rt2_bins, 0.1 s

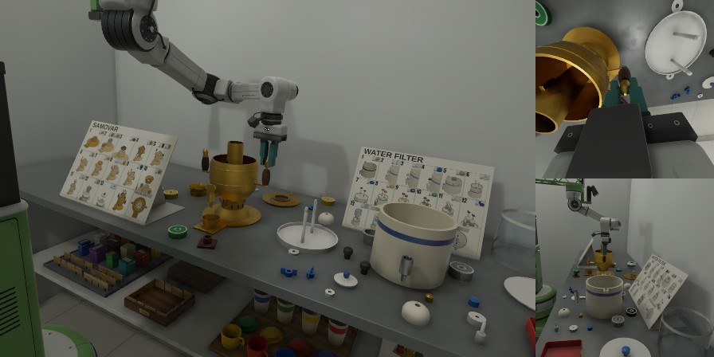R 581 -314 219, 0 0 -100, 0 -100 0, 19. Base. Camera -353 -776 469, 86 42 -28, 46 -88 9

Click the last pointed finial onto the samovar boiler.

0 127 127 126 128 128 128 255 128 128 128
